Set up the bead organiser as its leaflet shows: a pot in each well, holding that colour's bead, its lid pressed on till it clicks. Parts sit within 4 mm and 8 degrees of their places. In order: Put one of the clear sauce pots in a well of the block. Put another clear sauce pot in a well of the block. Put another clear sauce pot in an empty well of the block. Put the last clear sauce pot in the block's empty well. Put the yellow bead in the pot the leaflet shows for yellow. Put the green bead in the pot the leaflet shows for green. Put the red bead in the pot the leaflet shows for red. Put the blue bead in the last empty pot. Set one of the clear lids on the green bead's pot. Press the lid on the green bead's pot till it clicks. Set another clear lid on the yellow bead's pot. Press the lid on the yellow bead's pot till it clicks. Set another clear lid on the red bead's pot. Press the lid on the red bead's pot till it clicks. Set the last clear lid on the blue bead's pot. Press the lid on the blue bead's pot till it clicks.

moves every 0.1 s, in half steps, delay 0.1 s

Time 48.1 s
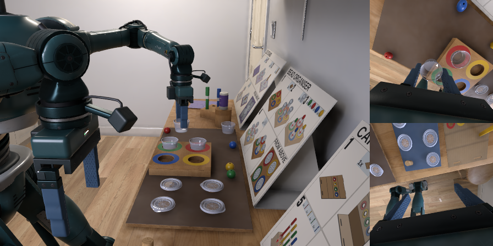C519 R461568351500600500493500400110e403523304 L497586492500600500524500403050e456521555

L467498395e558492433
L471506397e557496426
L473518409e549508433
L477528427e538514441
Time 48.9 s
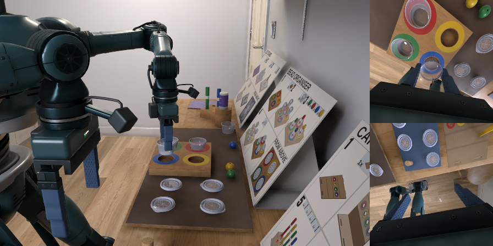C519 R461568351500600500493500400110e403523304 L487590458500600500524500403050e474521531

hold
hold
L502512501
L502524501
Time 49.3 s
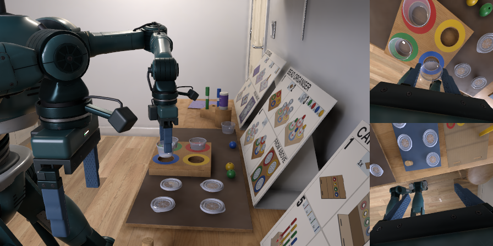C519 R461568351500600500493500400110e403523304 L487591458500600500524500403050e474522531

L500528500
L500524500500500500511
L500516500
hold
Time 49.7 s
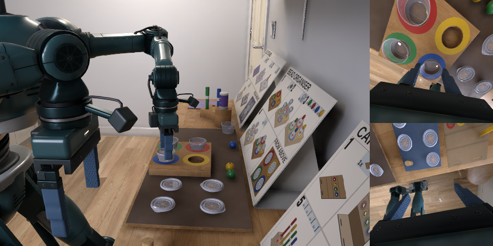C519 R461568351500600500493500400110e403523304 L487597458500600500524500403057e475524531

hold
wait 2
L500480500
L504460505500500500507
L523454530
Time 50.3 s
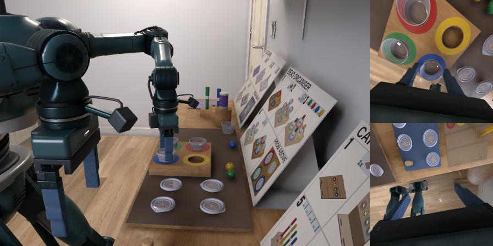C519 R461568351500600500493500400110e403523304 L487596458500600500524500403061e475524531

L544462559
L562476584
L571488593e463490553
L572496599
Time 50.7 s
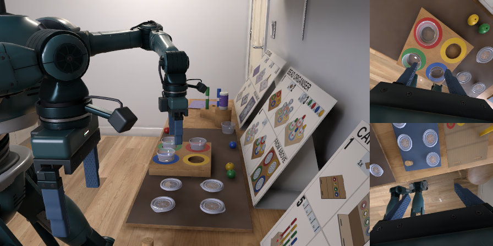C519 R461568351500600500493500400110e403523304 L496588469500600500524500403068e469521539

L574498600
L576504601
L574506600
L574510600501500498500
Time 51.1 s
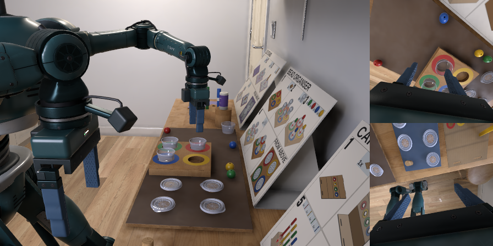C519 R461568351501600500493500400110e403524304 L511587491499600500524500403068e463521548

L574512600
L574516600
L573520597e515506485
L569524588
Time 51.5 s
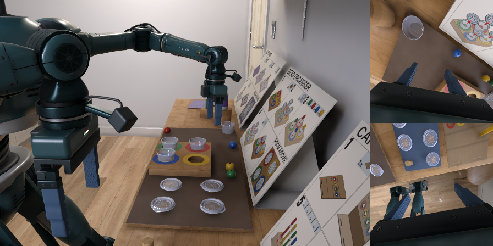C519 R461568351501600500493500400110e403524304 L527590512499600500524500403068e462524549

L559526576501500498500
L544524554
L528518533
L515510515
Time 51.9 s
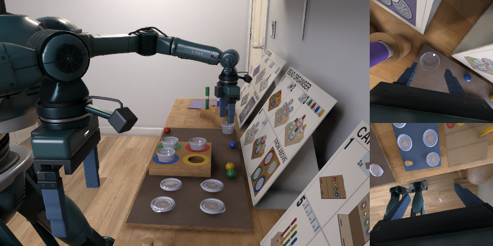C519 R461568351500600500493500400110e403523304 L539595529499600500524500403068e466527544

L506504505501500498500
hold
hold
L497512496
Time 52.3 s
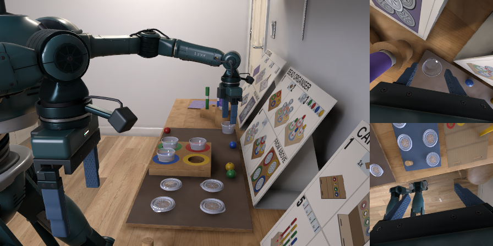C519 R461568351500600500493500400110e403523304 L541596531500600500524500403068e467528543

L496524495500500500492
L497530496
L499524497
L501514498
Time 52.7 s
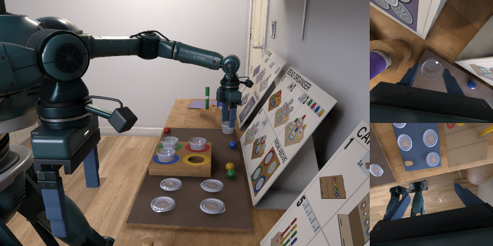C519 R461568351500600500493500400110e403523304 L540600531500600500524500403060e467530543

L500504500
hold
L499500502500500500490
L499500502
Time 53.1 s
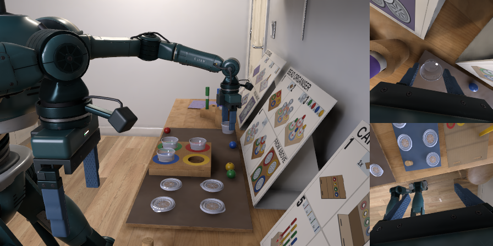C519 R461568351500600500493500400110e403523304 L540602530500600500524500403060e467530542

hold
hold
L500500500500500500497
hold
L500500500500500500490
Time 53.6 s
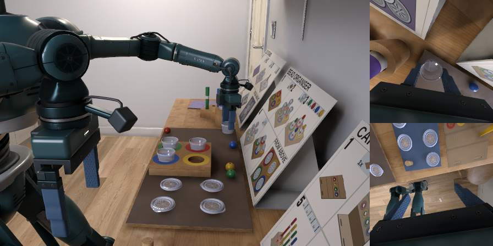C519 R461568351500600500493500400110e403523304 L540602531500600500524500403050e467530542

hold
hold
L500500500500500500503
hold
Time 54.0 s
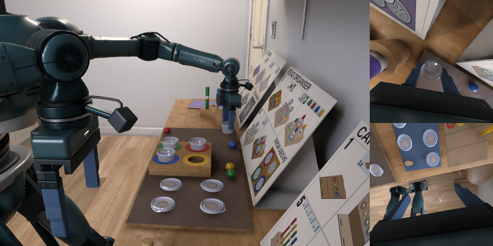C519 R461568351500600500493500400110e403523304 L540602531500600500524500403048e467530542

hold
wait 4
L500496500
L500482500500500500497
L499462497500500500509
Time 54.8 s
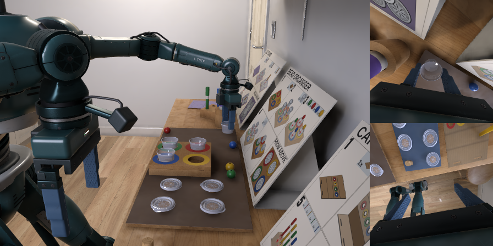C519 R461568351500600500493500400110e403523304 L540601531500600500524500403051e467530542

L491442479500500500490
L481432454
L468442427
L459458406
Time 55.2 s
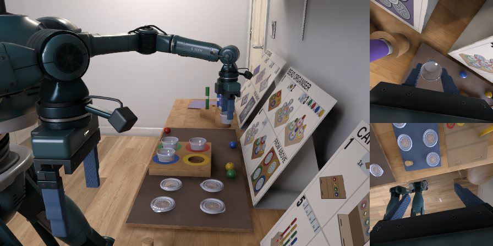C519 R461568351500600500493500400110e403523304 L537589524500600500524500403047e466525545

L454472394499500502503
L452480389
L453488387e516484479
L452494389
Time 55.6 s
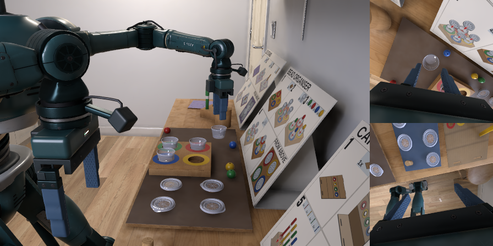C519 R461568351500600500493500400110e403523304 L528583501500600500524500403050e465521545

L452498389
L452502389
L452508389
L453514392
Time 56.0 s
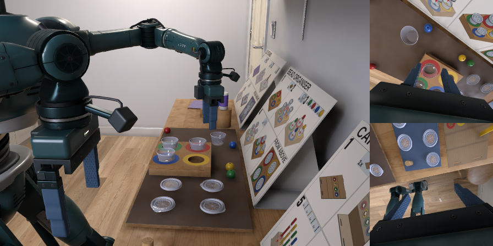C519 R461568351500600500493500400110e403523304 L518583477500600500524500403050e470519538

L458522404
L465528421500500500500
L476530447
L488528471e509508478
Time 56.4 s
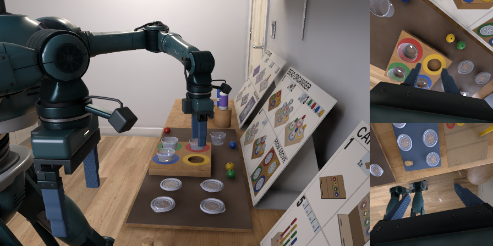C519 R461568351500600500493500400110e403523304 L509588458500600500524500403050e476521527

L497518489e505500487
Le501500498
hold
hold
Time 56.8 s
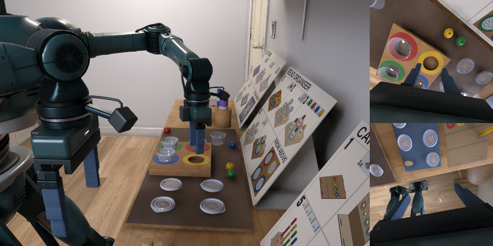C519 R461568351500600500493500400110e403523304 L508591456500600500524500403050e478522524

hold
hold
L504488509500500500518
L509476523
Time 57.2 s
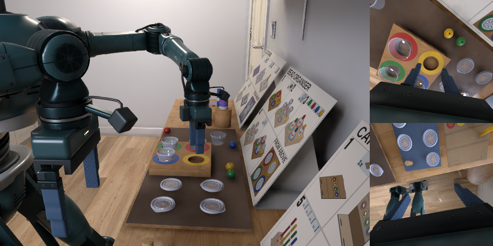C519 R461568351500600500493500400110e403523304 L508591456500600500524500403050e478522524

L521480550
L534490577
L543500599
L545506607
